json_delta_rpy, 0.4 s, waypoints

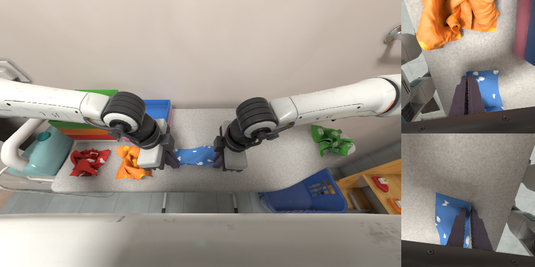R 328 -57 895, 7 18 -98, -100 1 -7, 12. L 321 88 902, 1 -21 -98, 100 1 1, 3. Base. Head 0 55. Camera 142 0 1339, 57 0 -82, 0 -100 0

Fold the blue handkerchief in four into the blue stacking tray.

{"right": {"position": {"x": 3.4, "y": 0.1, "z": -1.1}, "rotation": {"roll": 0.0, "pitch": -0.1, "yaw": 0.0}}, "left": {"position": {"x": 0.2, "y": -0.7, "z": 0.1}, "rotation": {"roll": 0.0, "pitch": 0.6, "yaw": -0.5}, "grip": 0.00}, "base": {"forward": -0.2, "left": 0.1, "turn_left": 0.0}, "head": {"pan": -0.1, "tilt": -0.1}}
